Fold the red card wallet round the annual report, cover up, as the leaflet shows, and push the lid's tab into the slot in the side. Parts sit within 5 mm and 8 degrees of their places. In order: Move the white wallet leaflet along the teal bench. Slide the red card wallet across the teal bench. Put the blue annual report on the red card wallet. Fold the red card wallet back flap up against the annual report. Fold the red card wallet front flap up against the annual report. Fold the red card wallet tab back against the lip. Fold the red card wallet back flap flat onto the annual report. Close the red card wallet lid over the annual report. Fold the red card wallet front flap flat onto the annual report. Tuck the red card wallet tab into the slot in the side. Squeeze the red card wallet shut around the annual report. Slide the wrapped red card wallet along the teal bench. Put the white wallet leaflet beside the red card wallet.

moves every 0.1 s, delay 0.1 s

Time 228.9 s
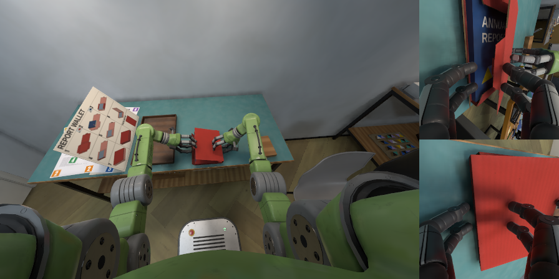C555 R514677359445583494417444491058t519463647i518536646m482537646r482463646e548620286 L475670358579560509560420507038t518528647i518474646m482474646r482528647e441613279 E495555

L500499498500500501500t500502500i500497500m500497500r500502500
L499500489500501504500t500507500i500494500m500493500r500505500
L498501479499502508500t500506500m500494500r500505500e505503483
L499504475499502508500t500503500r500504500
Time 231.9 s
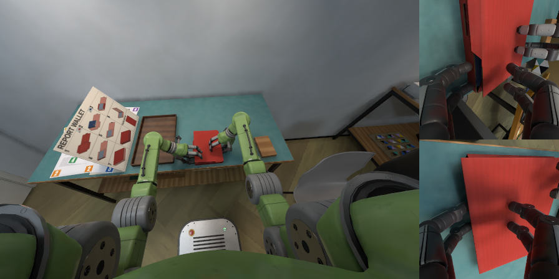C555 R511678359460591496409459492059t519462647i518537646m482538647r482462647e544620284 L481675343570571506571430506051t518533647i518466647m482467646r482533647e447615264 E495555

hold
Rm500498499
Lm500504499
Rr500504499 Li500506499
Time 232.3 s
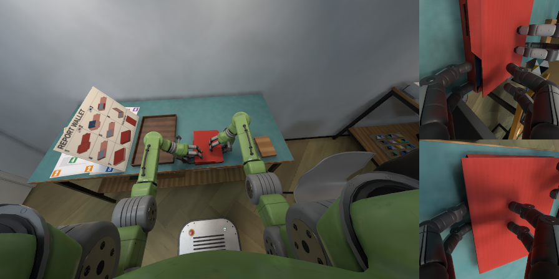C555 R511678359460591496409459492059t519462646i518537646m482538646r482462647e544620284 L481675343570571506571430506052t518533647i518466647m482466647r482533647e447615264 E495555

Rt500504499
hold
R499500499501499499500t500505499
R499500499501498497500t500505500 Li500506499m500503500
R498501499500499496500m500498501
R499501500500500495500i500499501
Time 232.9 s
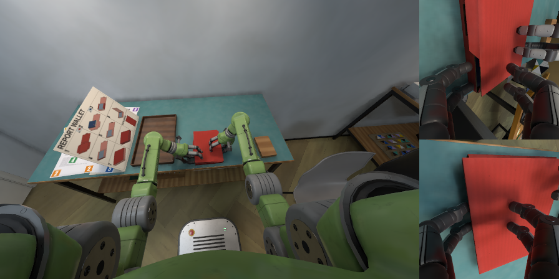C555 R511678359462592496408461490059t518463646i518538646m482537646r482463646e544620284 L481675343570571506571430507051t518533647i518466647m482467646r482533647e447615264 E495555

R499501500501500495500i500499500r500503500
R500502499501500495500
R500502499501500496500m500498500
R500502499500500497500t500502500 Lm500502500
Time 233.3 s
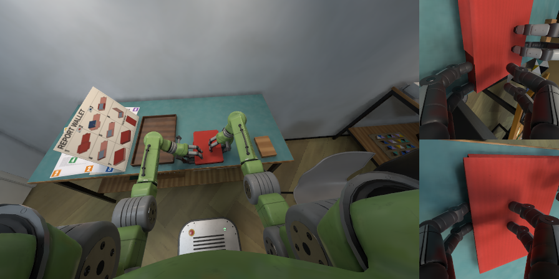C555 R511679359468595497406468490057t518464646i518537647m482538647r482464646e543620285 L482675343570571506571429506051t518533647i518467646m482468646r482533647e447615264 E495555

Rr500501500 L501499499503497500500
Rm500497500 L501499499508492501500
Rt499501500e499500501 L501498498512489502500e505514463
Ri500499501r500500501 L501498498514487503500i500503500m500502500
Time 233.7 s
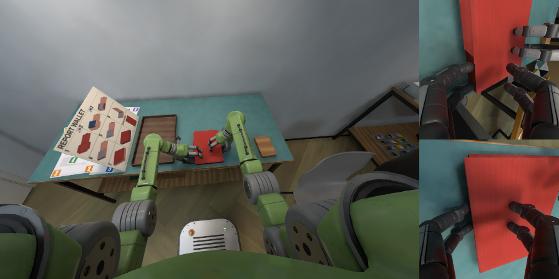C555 R511679359470595497405470490058t518464647i518538646m482538647r482464646e542620285 L482675343570571511571430507049t518533647i518468646m482468647r482533647e447616259 E495555

L502498499515488503500
Rt500501500m500497500 L502498499516490504500i500498500
Rt501500500i500499501 L502499499516492505500i500496500
Rm500497500 L503499500517492505500
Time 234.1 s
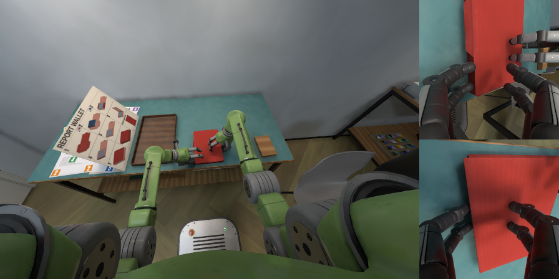C555 R511678360470595497405470490058t518464647i518537647m482538647r482464647e542618286 L481673344561569539574433504046t518533647i518472646m482466646r482533647e450619243 E495555

Ri500498500r500500499 L502499500516493505500
L502499501515494504500i500498501
Rm500497500 L501499505511496503500m500505500
L500499510
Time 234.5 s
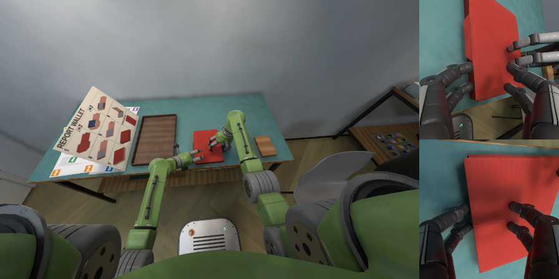C555 R511678360470595497405470490058t519464647i518537647m482537647r482463647e542618286 L482673344550562560579439497050t518533647i518468646m482466647r482533647e450621231 E495555

L500500513502501500500
Rt500500499 L499500514501502500500
L499499511m500505500
L500499506
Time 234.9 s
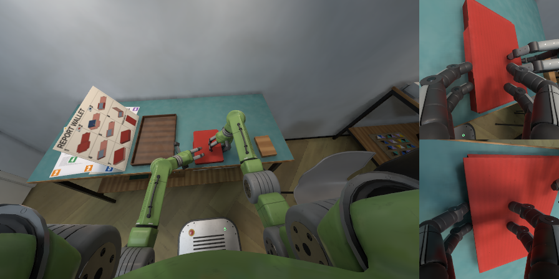C555 R511678360470595497405470490058t519463647i518537647m482537647r482463646e542618286 L481673348550560562580440495051t518533647i518467647m482466647r482533647e450622234 E495555

Lm500505500
hold
Rt500500501
R501503499500500500500 L502499501498500499500
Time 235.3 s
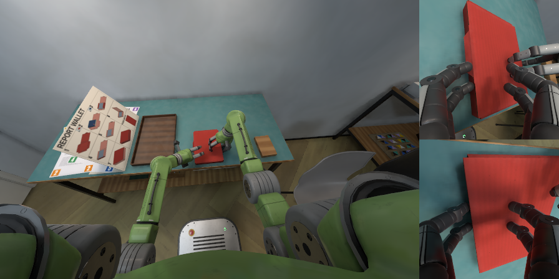C555 R511678360470595497405470490058t519463646i518537646m482537647r482463646e542618286 L481672350550561562580440494051t518533647i518467647m482467647r482533647e450623235 E495555

R501504499499499502500 L501499503495500497500
R502504499499499502500 L501500504493500496500m500505499
R501503498500500501500 L501500504492500496500
R501503498r500500501 L500499504491500496500
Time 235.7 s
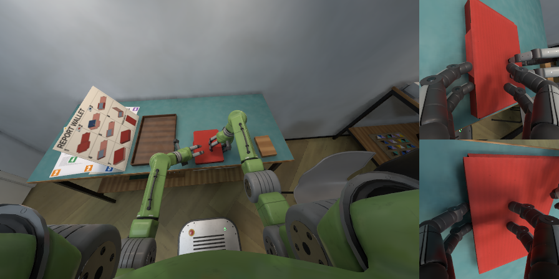C555 R511678360467594496406467489059t519463647i518537647m482537647r482463646e543619286 L481673351552563557578437499051t518533647i518467647m482467647r482533647e450622238 E495555

L500499504491499496500
L500499504491500496500
R500503498r500501500 L501499503491502496500
Rt500501499 L500500503492502496500
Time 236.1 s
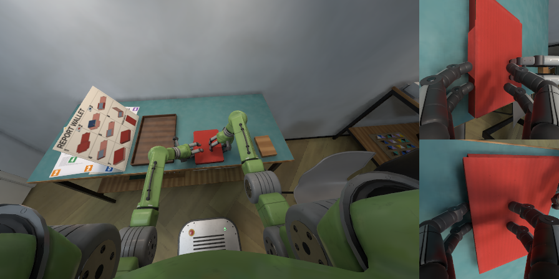C555 R511678360467594497406466489059t519463647i518537647m482537647r482462647e543619286 L480673352556568548574433508051t518533647i518467647m482466647r482533647e450620245 E495555

Rr500501499 L500500503491502496500
L501501503490504495500m500506499
L501501503489506495500
Ri500499501m500499500 L501501503490509496500m500507499
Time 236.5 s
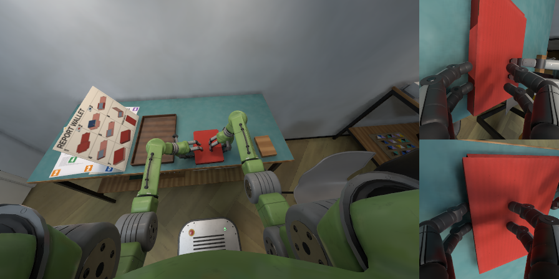C555 R511678360466594497406466489058t519463646i518537646m482536647r482462647e543619285 L480673353562570535570430514051t518533647i518467647m482466647r482533647e449619254 E495555

L502501502492513498500m500507499
L503500500495514499500
Rt499501501 L503499499498515499500m500507499
L504499498499516499500
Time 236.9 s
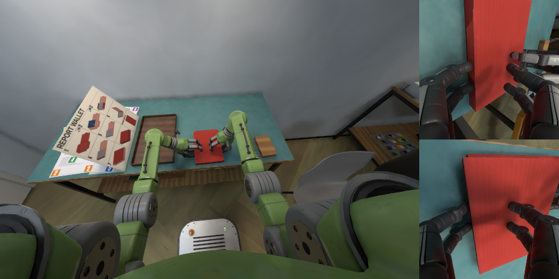C555 R511678360466594497407466489059t519463646i518537647m482537647r482462646e543619285 L481674353568571518571430510052t518533647i518466647m482467646r482533647e447616266 E495555

Ri500500501 L505500498500517500500i500503500
Rt500502500r500502500 L505500498500513500500m500504500
L504500498500507499500i500506500
Li500508500m500502500
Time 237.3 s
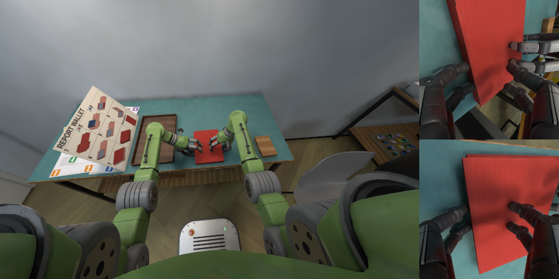C555 R511678360467594496406466489058t518462647i518536647m482536647r482462646e543619285 L481673353570571502571430494056t518533647i518462647m482470646r482533647e446614275 E495555

Li500509500
Rt501502499m500500499 L502501499499497499500i500510499m500501500
Ri500501500 L500502500497490499500i500511499
R501502499 L497501499497488499500i500511499m500499500
